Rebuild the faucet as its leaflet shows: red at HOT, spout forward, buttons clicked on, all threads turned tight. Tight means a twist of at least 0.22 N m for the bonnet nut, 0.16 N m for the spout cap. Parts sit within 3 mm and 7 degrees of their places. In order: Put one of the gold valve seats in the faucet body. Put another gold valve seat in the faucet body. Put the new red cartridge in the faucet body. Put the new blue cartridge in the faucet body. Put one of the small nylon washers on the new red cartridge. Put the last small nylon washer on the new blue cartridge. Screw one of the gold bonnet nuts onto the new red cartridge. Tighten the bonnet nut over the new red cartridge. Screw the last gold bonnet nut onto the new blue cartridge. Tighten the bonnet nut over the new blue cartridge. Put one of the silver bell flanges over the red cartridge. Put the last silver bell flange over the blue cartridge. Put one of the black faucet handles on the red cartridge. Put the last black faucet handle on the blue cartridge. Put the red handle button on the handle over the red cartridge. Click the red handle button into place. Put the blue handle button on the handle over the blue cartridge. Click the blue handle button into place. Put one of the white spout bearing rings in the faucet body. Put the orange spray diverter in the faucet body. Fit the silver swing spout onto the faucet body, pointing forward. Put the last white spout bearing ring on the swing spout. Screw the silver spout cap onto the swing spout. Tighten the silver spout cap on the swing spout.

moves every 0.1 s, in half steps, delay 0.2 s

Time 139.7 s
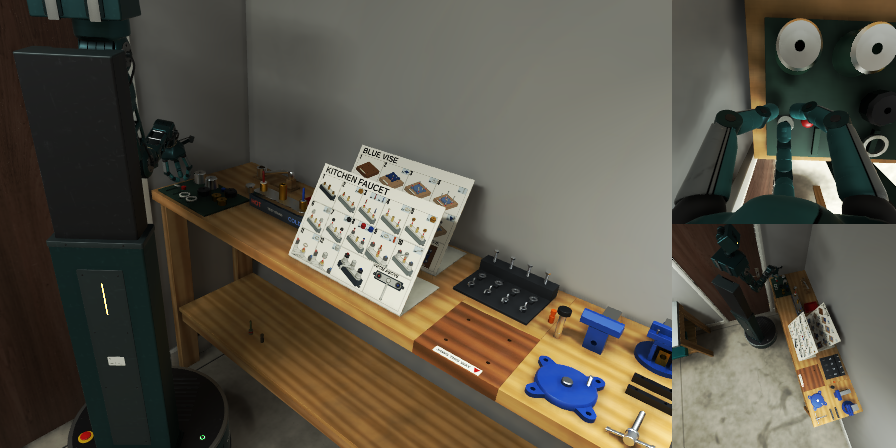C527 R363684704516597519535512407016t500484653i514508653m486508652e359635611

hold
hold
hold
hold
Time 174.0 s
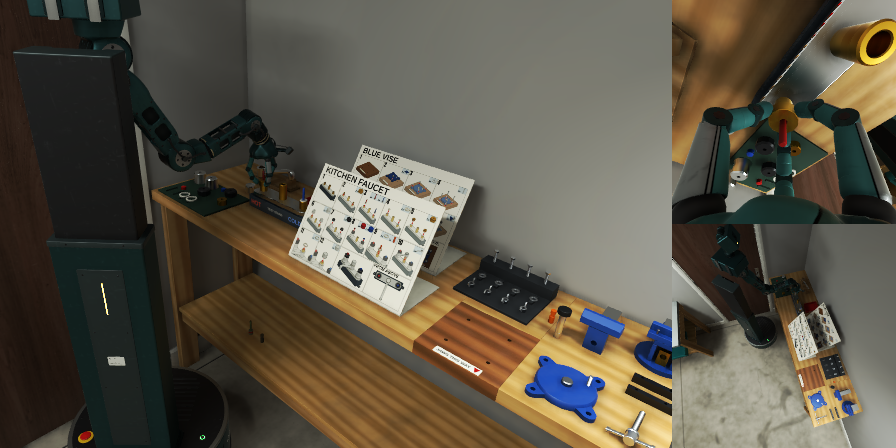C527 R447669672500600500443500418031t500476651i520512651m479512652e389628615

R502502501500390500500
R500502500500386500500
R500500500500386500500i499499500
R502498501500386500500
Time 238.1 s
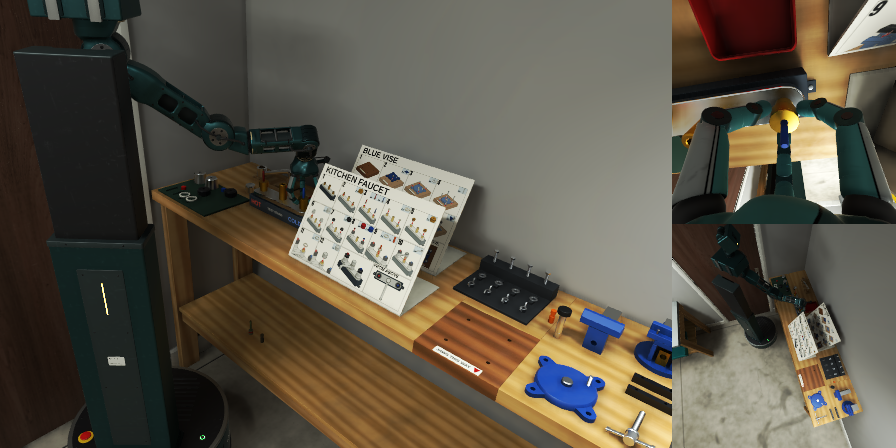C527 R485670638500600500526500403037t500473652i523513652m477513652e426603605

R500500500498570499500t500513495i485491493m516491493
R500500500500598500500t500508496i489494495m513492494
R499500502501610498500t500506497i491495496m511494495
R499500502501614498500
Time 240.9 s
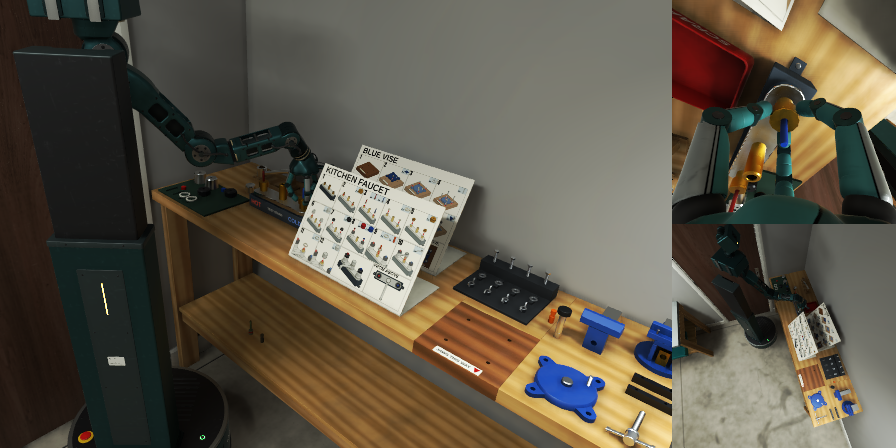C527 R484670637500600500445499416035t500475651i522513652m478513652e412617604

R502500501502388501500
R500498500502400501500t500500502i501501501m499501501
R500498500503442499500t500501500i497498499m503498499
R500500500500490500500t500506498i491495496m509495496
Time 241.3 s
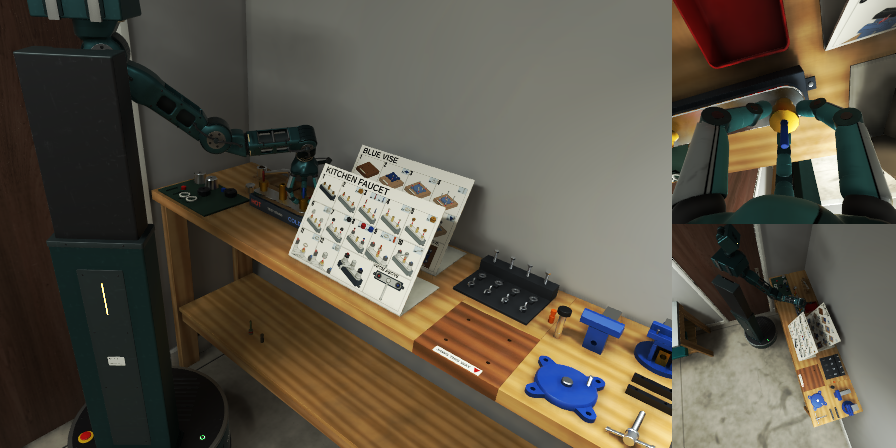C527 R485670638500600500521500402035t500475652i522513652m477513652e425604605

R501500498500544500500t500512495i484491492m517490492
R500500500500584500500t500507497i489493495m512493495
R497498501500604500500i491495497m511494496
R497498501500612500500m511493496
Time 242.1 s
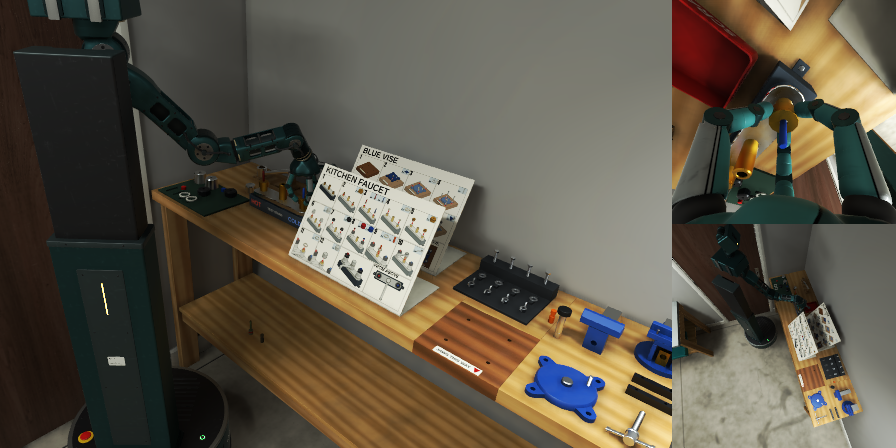C527 R485670637499600500427499432030t500477651i520511651m479512652e410619605

R501498503i486492493
hold
Rt500508497i489493495m511493495
R501498503500498500500t500503499i496497498m505497498
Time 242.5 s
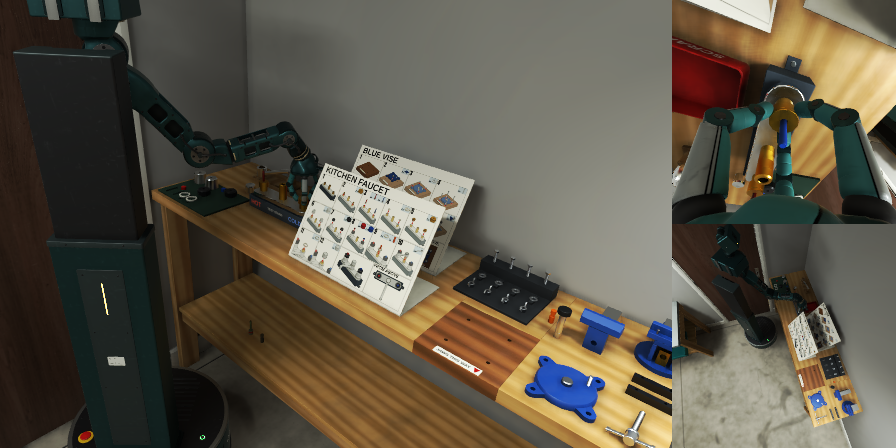C527 R485670637500600500418500442030t500477651i520511651m479512652e408620606

R501498503500492500500t500499500i501500500m499500500
R501500503500456500500t500499500
R499500502499414502500t500498500i501501500m499501500
R500500500500392500500
R503500499500386500500
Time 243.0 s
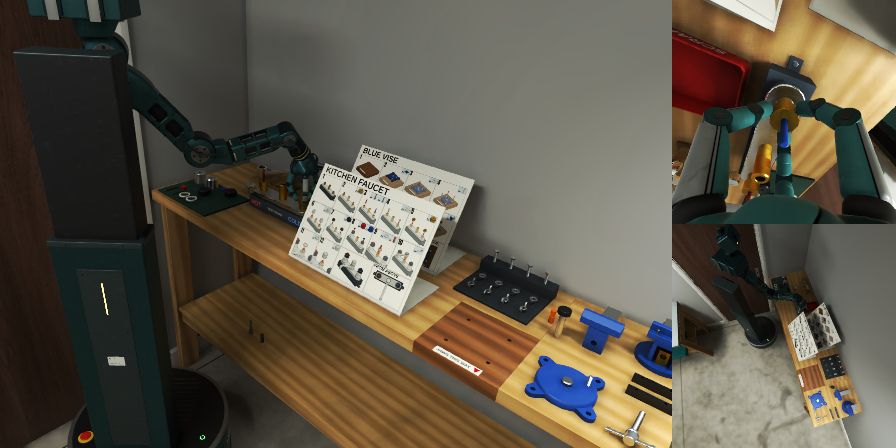C527 R485670638500600500432500426034t500475652i522513652m478513652e411618605

R503500499500388500500
R502498501502392501500t500499501i501501500m501500500
R499498502502428501500t500500501i498499499m502499499
R500498500501474498500t500505498i492495497m509495497
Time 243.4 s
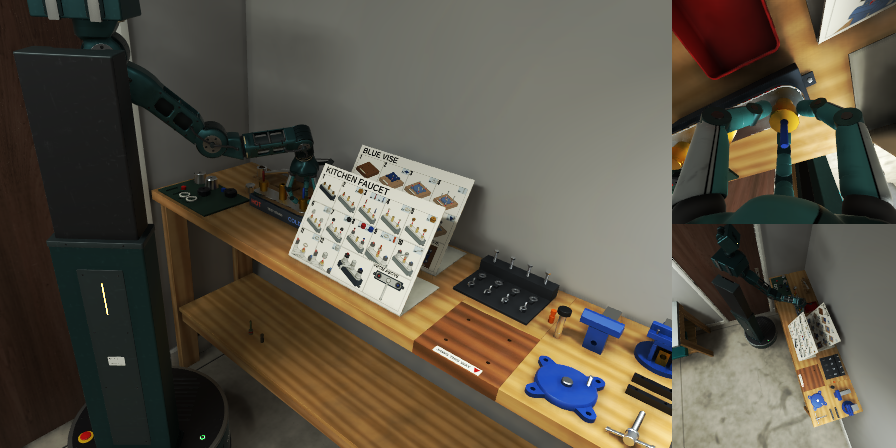C527 R485670637500600499507499400035t500474652i522513652m477513652e424605605

R500502500500530500500t500511495i486492494m515491493
R500500500500574500500t500511495i485492493m516491492
R498500499500600500500t500505499i492495497m511494496
R497500501500610500500
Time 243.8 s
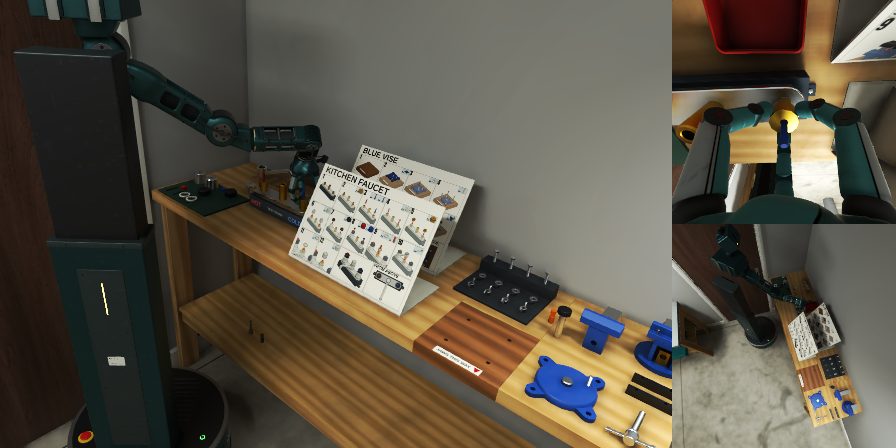C527 R485670638499600500512500401031t500477651i520511651m478512652e422608604

R499500502500614500500t500506498i491495496m511494495
R499500502500612500500t500507497i490494496m512493495
R499500502499584497500t500503499i495497498m506497498
R501500503499538497500t500499500i499500500m499500500
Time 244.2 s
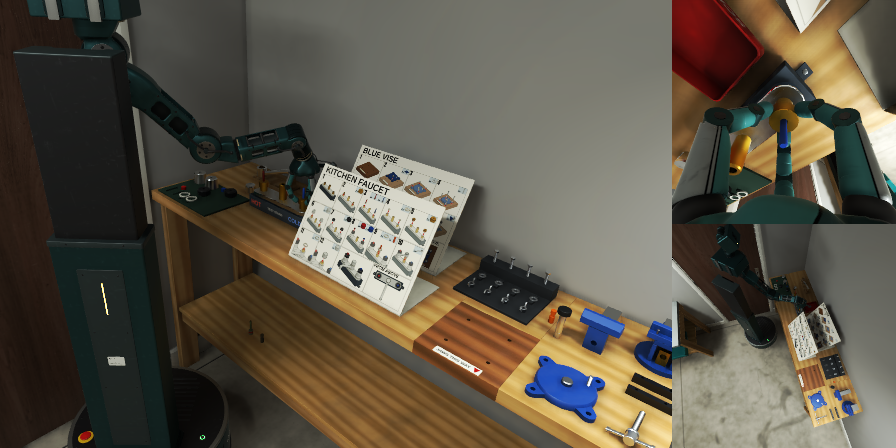C527 R485670637499600500438500422031t500477651i520512651m479512652e410619605

R501500503500480500500i501500500
R499500502499426502500t500498500i501501500m499501500
R500502500499396502500
R503500499500388500500
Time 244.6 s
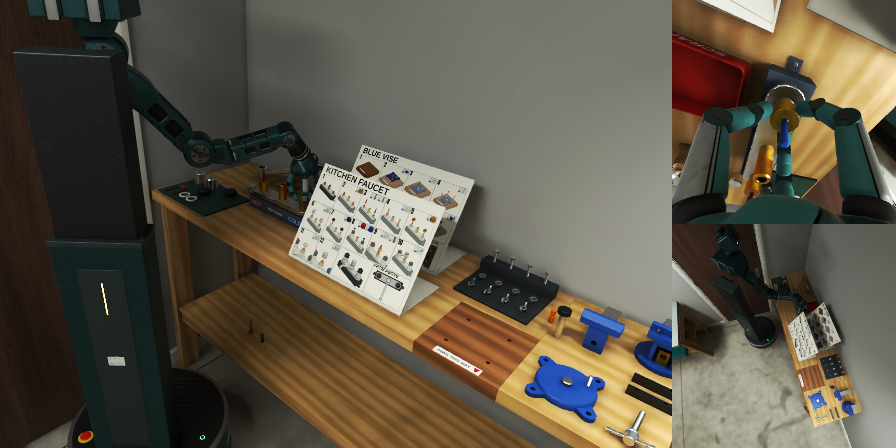C527 R485670637500600500428500430034t500475651i522513652m478513652e411618605

R502500501500390500500
R500500500500396500500
R500498500502416501500t500501501i499499501m499500500
R500498500502454501500t500501500i497498499m504498499
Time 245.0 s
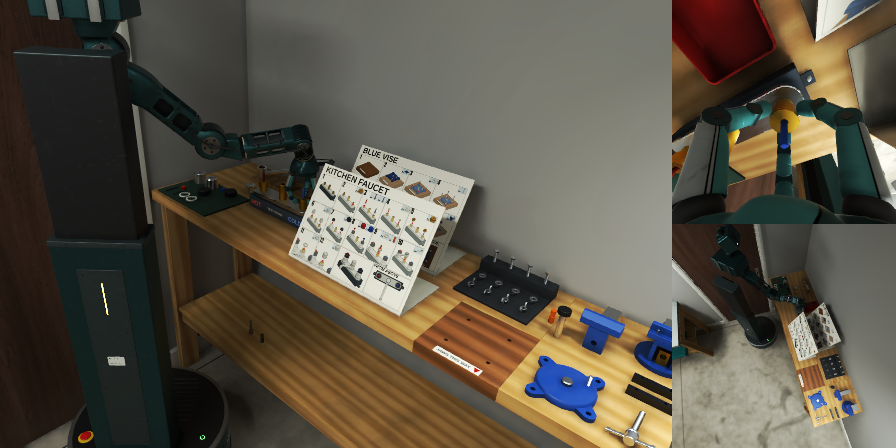C527 R485670638500600499500499400035t500474651i522513652m477513652e422607605

R500498500500502500500t500505498i492495496m510494496
R500500500500554500500t500509496i487493494m515492494
R500500500500590500500t500504498i494496497m509495496
R497500501501606498500t500504499i493496498m510494496
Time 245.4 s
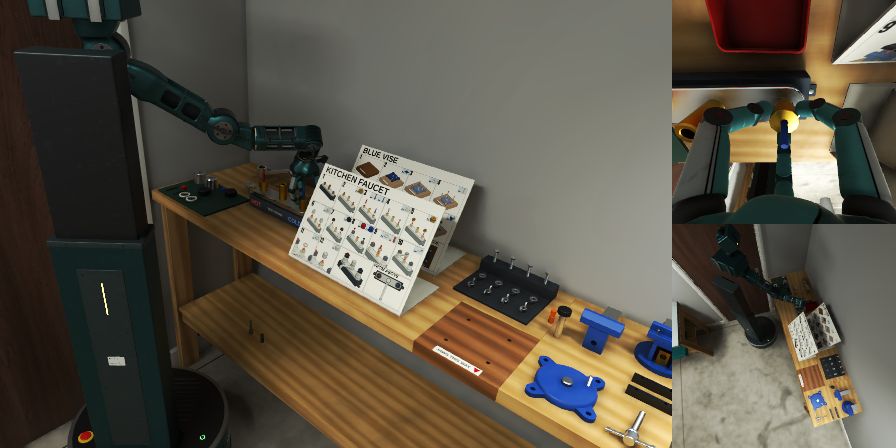C527 R485670638499600499520500402032t500476651i520512651m478513652e423606605

R499500502499612497500t500506498i492495497m511494495
R499500502500614500500t500508497i490494496m512493494
R501500503500604500500t500506498i492495497m509495496
R501498503501562498500t500501499i498499499m502499499
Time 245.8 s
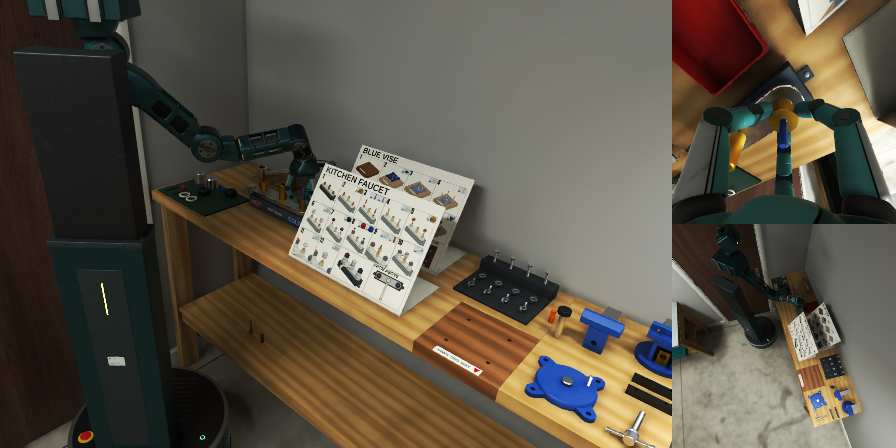C527 R485670637499600500446500416031t500476651i520512651m479512652e411618604

R501498503499510497500t500499500i501500500m499500500
R499500502498450499500t500498500m498501500
R500502500499408502500i500500499
R501502498499390502500
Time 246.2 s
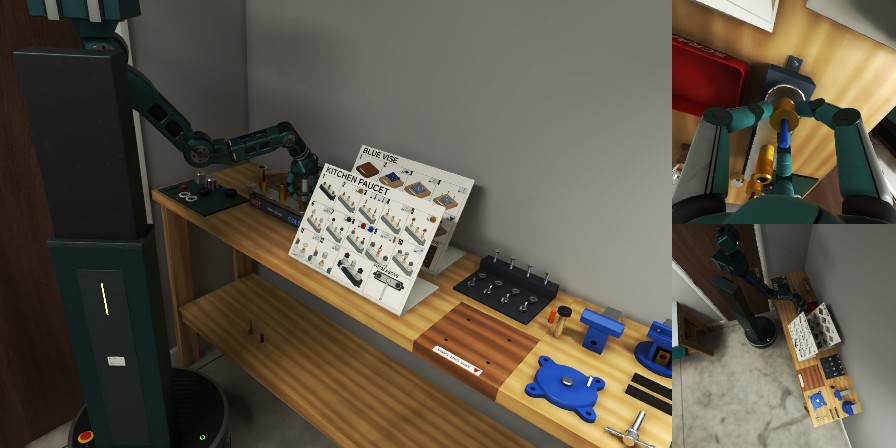C527 R485670638500600500423500436033t500476651i522513652m478513652e409619605

R503500499500388500500
R502498501502392501500
R502498501502400501500t500499501i501501501m500500501
R500498500503434499500
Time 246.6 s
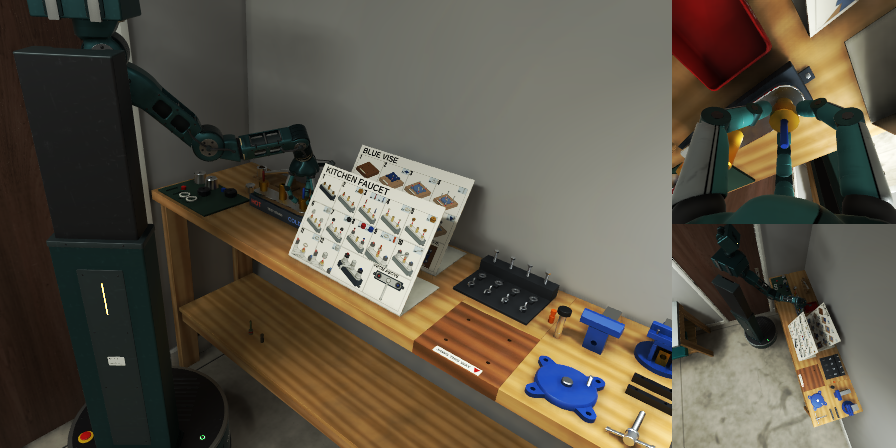C527 R485670637500600499491499400035t500474651i522513651m477513652e421609604

R500498500501478498500t500504499i494497498m507496497
R498502499500530500500t500510497i488493495m514492494
R500500500500574500500t500511495i486492493m516491492
R498500499500600500500t500507497i490494496m513493494
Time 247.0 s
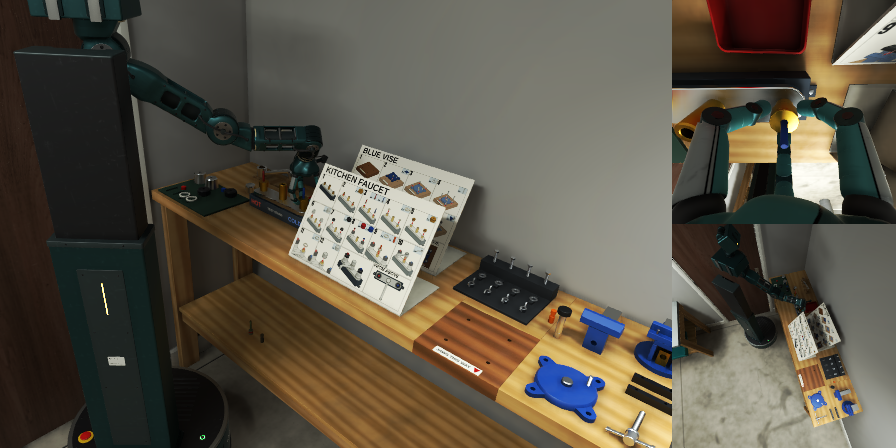C527 R485670638500600500526500403033t500475651i521512651m477513652e425604605

R497500501500610500500t500505498i492496497m511494496
R497500501500614500500
R499500502500614500500t500506498i491495496m511493495
R498498503500584500500t500503499i495497498m505497498
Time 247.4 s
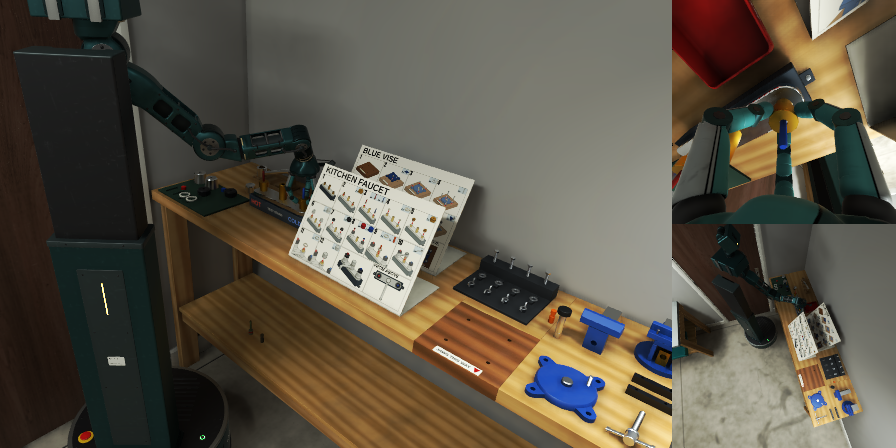C527 R485670637499600500456500410031t500477651i520512651m478513652e412617604

R500498504499538497500t500500499i499500500m499500500
R501500503498480499500t500499500i501500500
R499502502497426501500
R500502500499396502500
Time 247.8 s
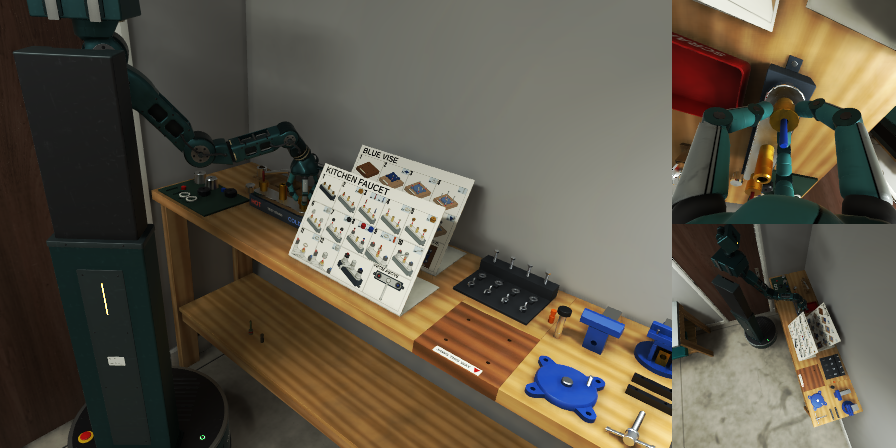C527 R485670638500600501420500440033t500476651i522512651m478513652e409620605

R501500498502388501500
R503498499503390499500
R502498501501396498500i498499499
R500498500500414500500t500497501i502501501m499501500
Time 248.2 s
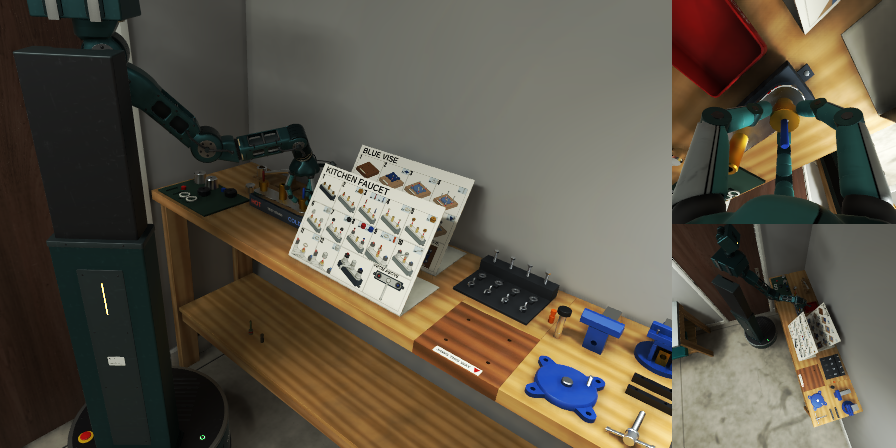C527 R485670637499600500481500402034t500475651i522513651m477513652e419611604

R500498500500454500500t500502499i497498499m505497498
R500500500500502500500t500507498i490494497m512493496
R500502500500552500500t500512496i485491494m517490493
R500500500500586500500t500506498i492495497m511494496
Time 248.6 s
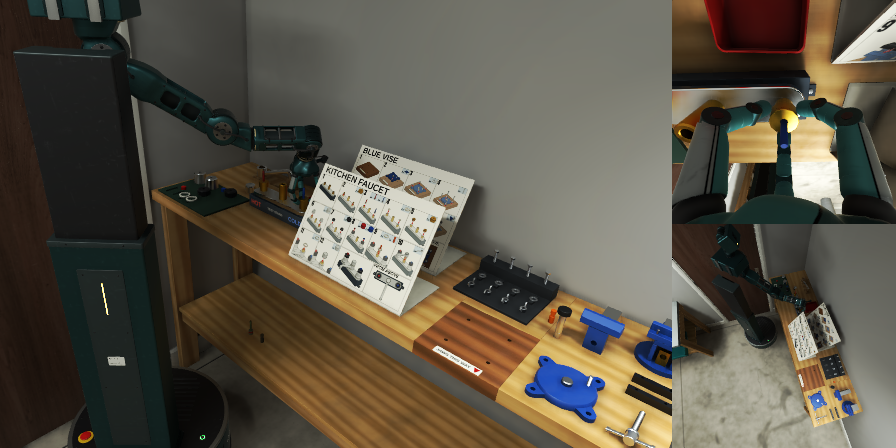C527 R485670638500600500528500404034t500475651i521512651m477513652e426603605

R497500501500604500500t500507498i492495496m512493495
R497500501500610500500t500508497i490494495m513492494
R499500502500614500500t500510496i488493494m515491493
R499500502501606498500t500507497i491495496m511493495
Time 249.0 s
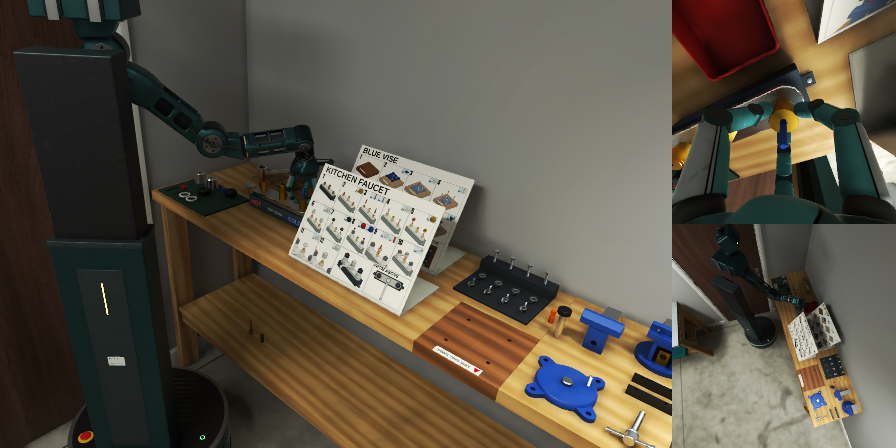C527 R485670637499600500467499406031t500476651i520511651m479512652e414616604

R498500503499566497500t500502499i497498499m504498499
R498500503499516497500t500499500i501500500m499500500
R499500502498458499500t500498500i501501500m499501500
R500502500499412502500
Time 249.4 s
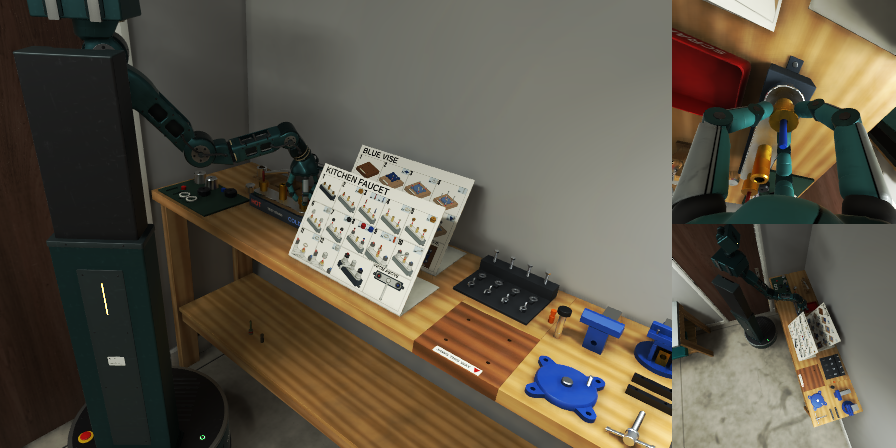C527 R485670637500600500420500441032t500476651i521512651m478512652e408620606

R502502501499390502500
R503498499500388500500
R502498501503392499500
R502498501503398499500t500498501i501500501m500500501
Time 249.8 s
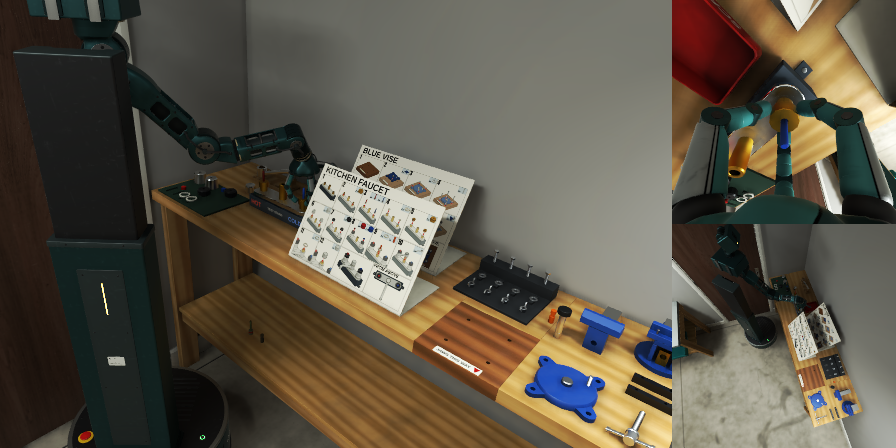C527 R484670638499600499469499405035t500474651i522513652m477513652e417613604

R500498500500430500500m500500501
R500498500500472500500t500502500i496498499m505497498
R500500500500524500500t500509497i489494495m512493494
R500500500500568500500t500513495i484491492m517490492
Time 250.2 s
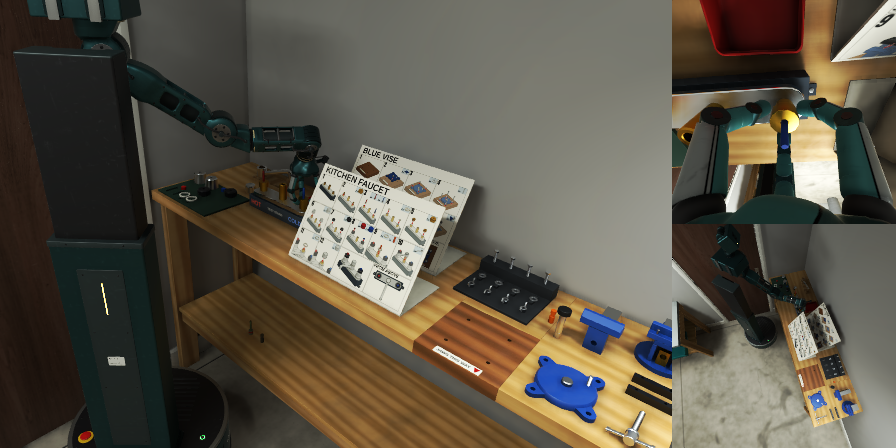C527 R485670638500600500529500404037t500473652i523513652m477513653e426602605

R498500499500596500500
R497498501500608500500t500505498i492495497m510494496
R499498502500612500500t500506498m511494496
R499498502501612498500t500507497i490494495m512493494
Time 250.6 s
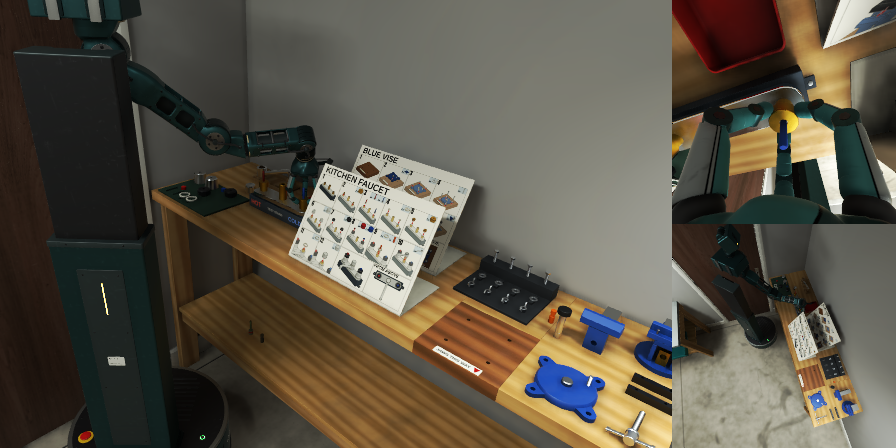C527 R485670637499600500478500402030t500477651i519511651m479512652e416614604

R499498502499592497500t500509497i487493494m514492493
R501498503499550497500i487492494m515491493
Rt500509496
R501498503
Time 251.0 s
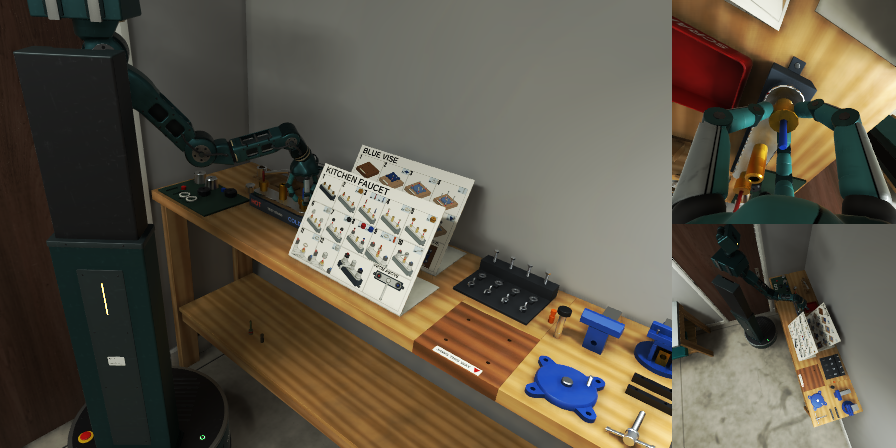C527 R485670637500600501420500440030t500477651i520511651m479512652e408620606

hold
Rt500505499i492496497m508495497
Rt500501500i499500500m501499500
R499498502500476500500t500499500i501500500m499500500
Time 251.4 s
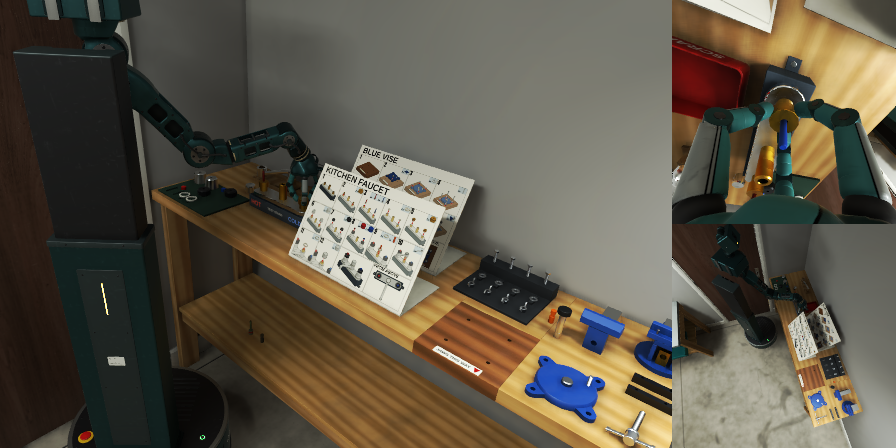C527 R485670637500600501419500442030t500477651i520511651m479512652e408620606

R499500502499434502500t500498500i501501500m499501500
R500502500497400501500
R502500501500388500500
R502500501502388501500
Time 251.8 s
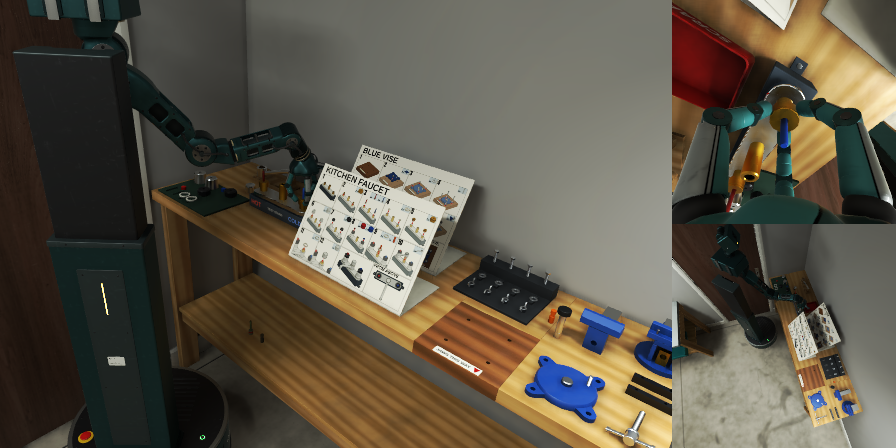C527 R484670638500600499449499414035t500475652i522513652m478513652e412617604

R503498499502394501500i499499499
R500498500500408500500t500501501i501501500
R500498500500446500500t500502500i497498499m505497499
R499500502500492500500t500507498i491495497m511494496
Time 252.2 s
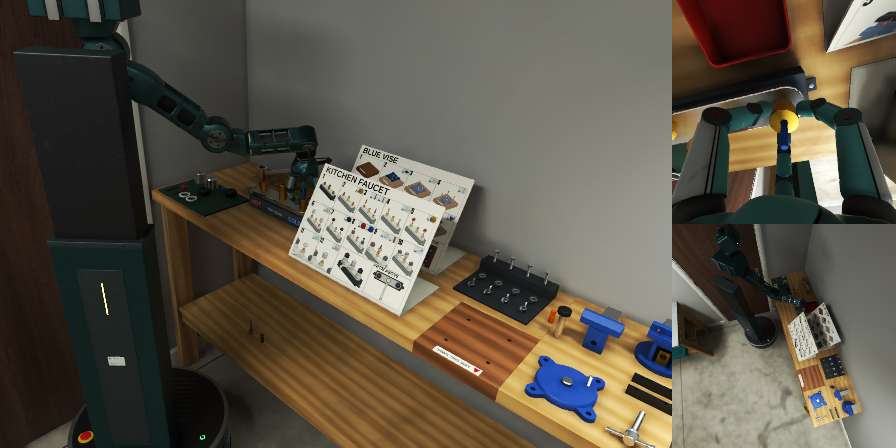C527 R485670638500600500521500402035t500475652i522513651m477513652e425604605

R500500500500544500500t500511495i484491493m517490492
R500500500500580500500t500506497i490494496m511493495
R500500500501600498500t500505498i492495497
R500500500501610498500
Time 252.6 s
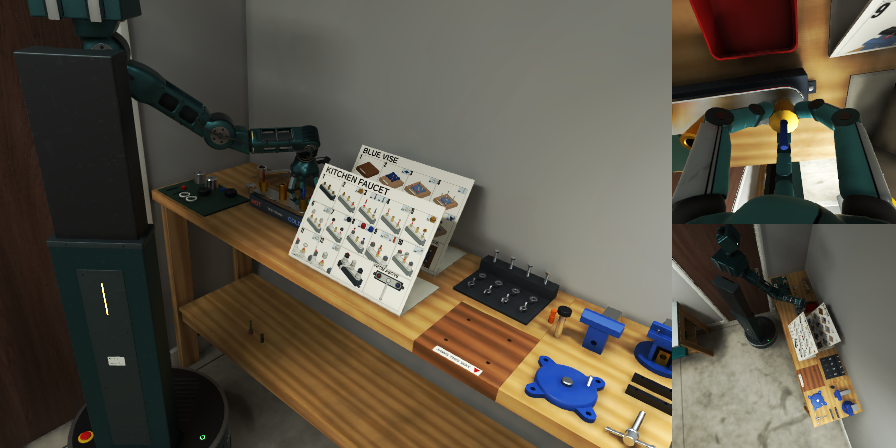C527 R485670637499600500500500400030t500477651i520511651m479512652e421609604

R499500502500614500500t500507498i490494496m512493495
R499500502500610500500i491495496m511494495
R499498502501576498500t500503499i496498498m505497498
R499500502501528498500t500499500i500500499m499500500
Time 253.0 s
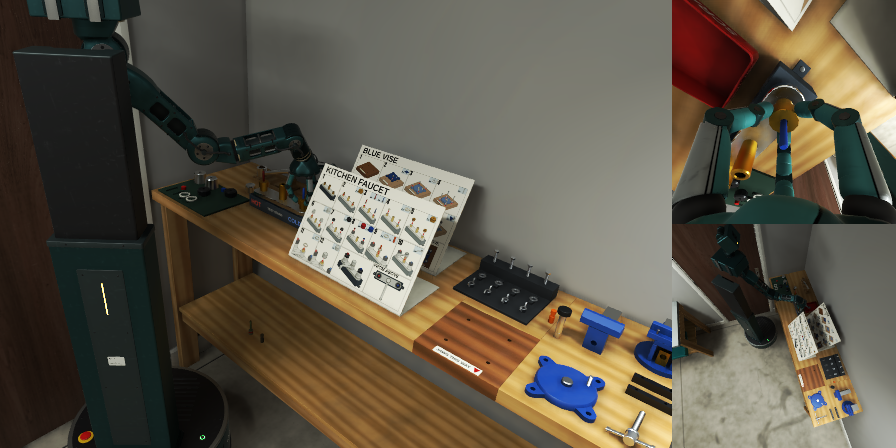C527 R485670637499600500428499431030t500477651i520512651m479512652e410619605

R499500502500468500500t500498500i501500500m499501500
R499500502497418501500t500498500i501501500m498501500
R500500500497392501500
R503500499500388500500
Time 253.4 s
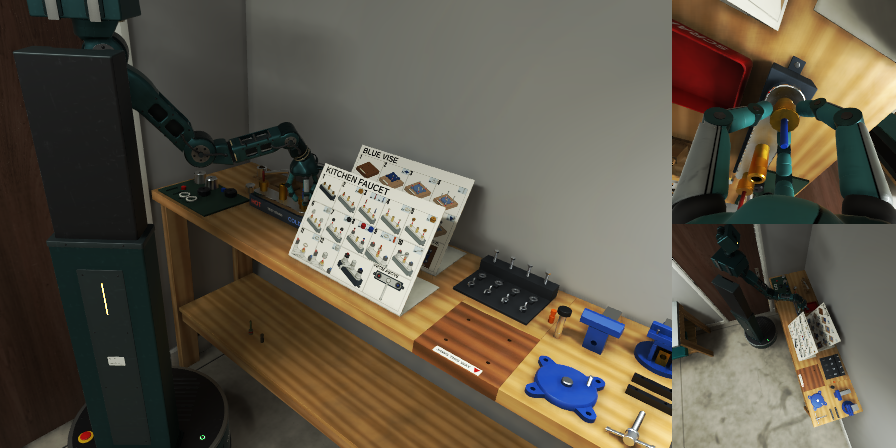C527 R484670637500600500439500421035t500475652i522513652m478513652e411618605

R503500499502392501500
R500500500502396501500
R500498500502422501500t500499501i501501501
R500498500502464501500t500504499i495497499m506496498
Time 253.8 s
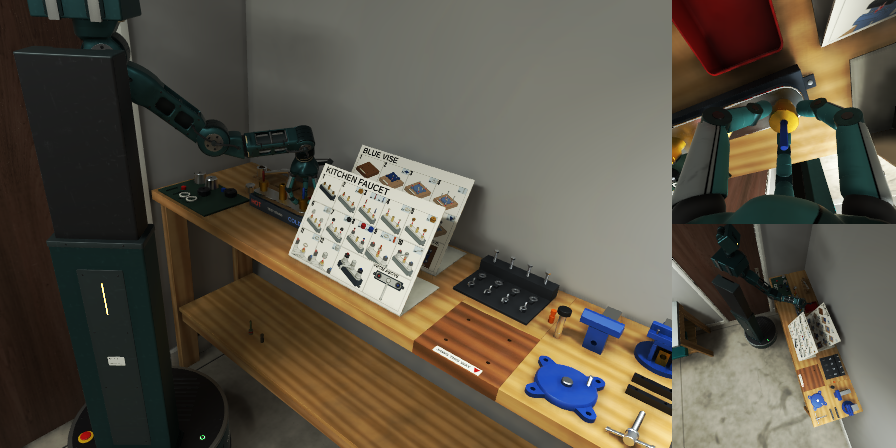C527 R485670638500600499513499401035t500475652i522513651m477513652e423606605

R500500500500514500500t500509497i489494496m513493495
R500500500498560499500t500512495i485491493m516490493
R498500499498590499500t500506497i492495496m511494495
R497498501501604498500t500506498m510494496
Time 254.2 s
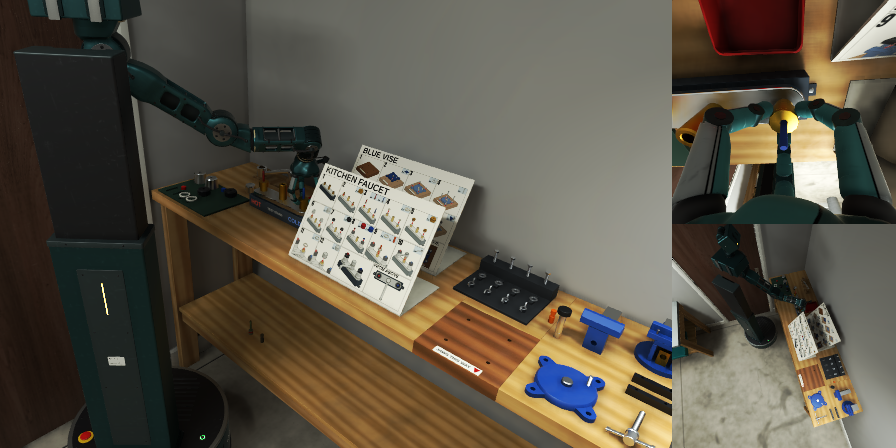C527 R485670637499600499510500400031t500477651i520511651m478512652e423607605

R499498502501610498500t500507497i491495496m511494495
R499498502500614500500t500509496i489494495m512493494
R499498502501600498500t500506498i493496497m508495497
R501498503501558498500t500501499i498499499m502499499
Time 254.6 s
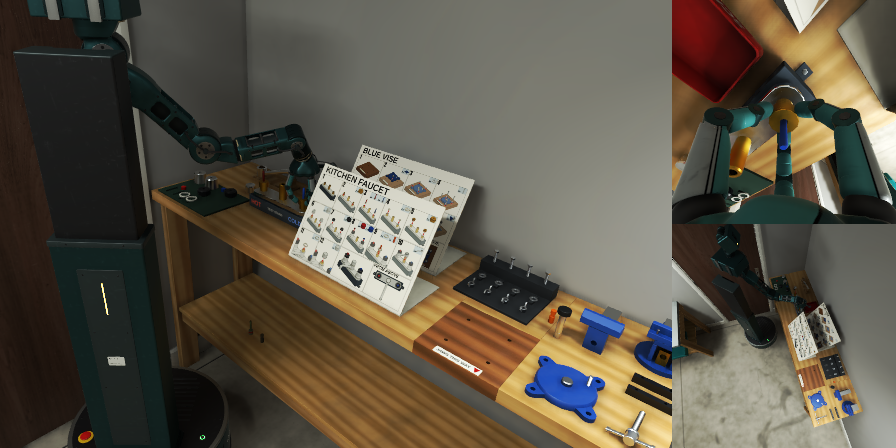C527 R485670637499600500436499423031t500477651i520512651m479512651e411618605

R501498503500504500500t500499500i501500500m499500500
R499500502497446501500t500498500i501501500m498501500
R500500500498406499500
R500500500500390500500
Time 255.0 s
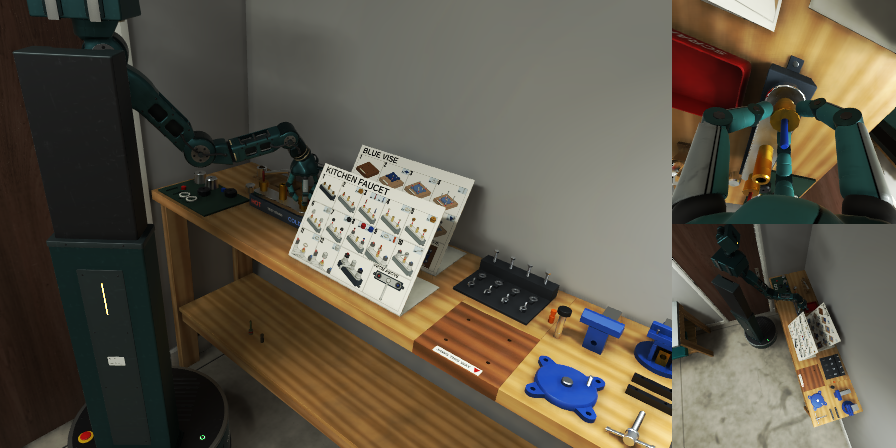C527 R485670637499600500430500429034t500475651i522513652m478513652e410619605

R501500498502388501500
R502500501502392501500
R502500501500402500500t500499501i500500501m500500501
R500498500500438500500t500500501i499499500m502499500
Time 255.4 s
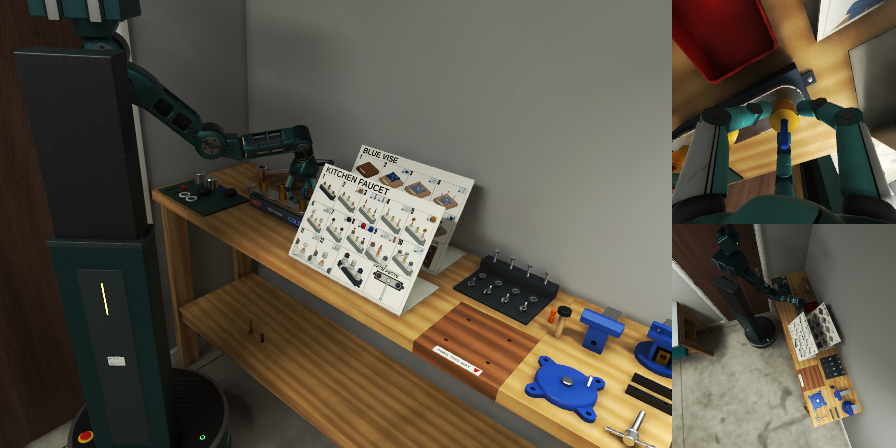C527 R485670638500600500502500400035t500475651i522513651m477513652e421609604

R500498500500482500500t500505498i492496497m508495497
R500500500500534500500t500511496i486492494m515491494
R500500500500574500500t500511495i486492493m516491492
R498500499500598500500t500505498i492496496m511494495
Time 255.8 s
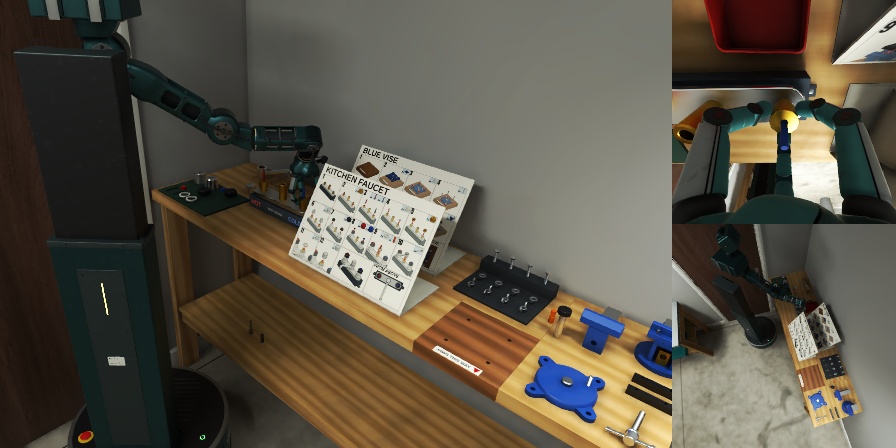C527 R485670638500600499519500402031t500477651i520511651m478513652e425604605

R497500501501608498500i492496497
R497498501501614498500t500506498i491495496m512493495
R497498501500614500500t500507497i489494495m513493494
R499498502498584499500t500504499i495497498m506497498
